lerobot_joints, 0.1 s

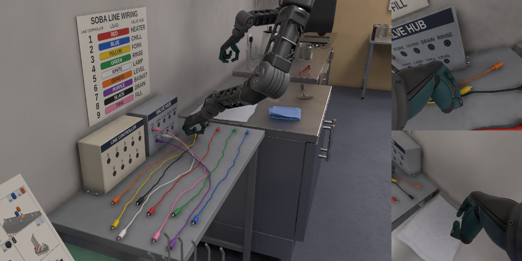R joints -9 68 -21 142 32 -75 57, 335 -258 265, -21 1 -98, 98 0 -21, 4, tips 17 33 106, 18 61 108, 6 43 74, -10 40 66. L joints 12 35 -62 90 -9 -41 91, 434 123 18, 4 -29 -96, -99 -16 1, 5, tips 17 -33 107, 18 -61 108, 6 -44 74, -10 -40 66. Torso joints 630. Base. Camera 83 1600 672, 21 -90 -39, -97 -23 0
{"right_j1.pos": -8.9, "right_j2.pos": 68.0, "right_j3.pos": -21.3, "right_j4.pos": 141.6, "right_j5.pos": 32.3, "right_j6.pos": -75.0, "right_j7.pos": 57.1, "right_grip.pos": 5, "right_thumb_x.pos": 17.3, "right_thumb_y.pos": 32.9, "right_thumb_z.pos": 106.2, "right_index_x.pos": 18.0, "right_index_y.pos": 61.4, "right_index_z.pos": 107.5, "right_middle_x.pos": 6.2, "right_middle_y.pos": 43.3, "right_middle_z.pos": 74.1, "right_ring_x.pos": -10.2, "right_ring_y.pos": 40.4, "right_ring_z.pos": 66.2, "left_j1.pos": 12.4, "left_j2.pos": 35.2, "left_j3.pos": -61.8, "left_j4.pos": 90.4, "left_j5.pos": -8.8, "left_j6.pos": -41.1, "left_j7.pos": 90.5, "left_grip.pos": 5, "left_thumb_x.pos": 17.4, "left_thumb_y.pos": -32.6, "left_thumb_z.pos": 106.6, "left_index_x.pos": 18.2, "left_index_y.pos": -60.9, "left_index_z.pos": 107.6, "left_middle_x.pos": 6.3, "left_middle_y.pos": -43.6, "left_middle_z.pos": 74.2, "left_ring_x.pos": -9.9, "left_ring_y.pos": -40.2, "left_ring_z.pos": 66.3, "t1.pos": 629.5, "forward.pos": 0.0, "left.pos": 0.0, "turn_left.pos": 0.0}

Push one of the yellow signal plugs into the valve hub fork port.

{"right_j1.pos": -8.8, "right_j2.pos": 67.9, "right_j3.pos": -21.4, "right_j4.pos": 141.5, "right_j5.pos": 32.3, "right_j6.pos": -75.1, "right_j7.pos": 57.0, "right_grip.pos": 5, "right_thumb_x.pos": 17.4, "right_thumb_y.pos": 32.4, "right_thumb_z.pos": 106.7, "right_index_x.pos": 17.4, "right_index_y.pos": 61.0, "right_index_z.pos": 108.0, "right_middle_x.pos": 6.1, "right_middle_y.pos": 43.8, "right_middle_z.pos": 74.2, "right_ring_x.pos": -9.8, "right_ring_y.pos": 40.4, "right_ring_z.pos": 66.3, "left_j1.pos": 9.9, "left_j2.pos": 32.0, "left_j3.pos": -59.4, "left_j4.pos": 88.5, "left_j5.pos": -14.0, "left_j6.pos": -44.5, "left_j7.pos": 96.0, "left_grip.pos": 5, "left_thumb_x.pos": 17.5, "left_thumb_y.pos": -32.0, "left_thumb_z.pos": 105.9, "left_index_x.pos": 18.1, "left_index_y.pos": -60.9, "left_index_z.pos": 107.6, "left_middle_x.pos": 6.3, "left_middle_y.pos": -43.5, "left_middle_z.pos": 73.4, "left_ring_x.pos": -9.9, "left_ring_y.pos": -40.2, "left_ring_z.pos": 65.9, "t1.pos": 629.2, "forward.pos": 0.0, "left.pos": 0.0, "turn_left.pos": 0.0}
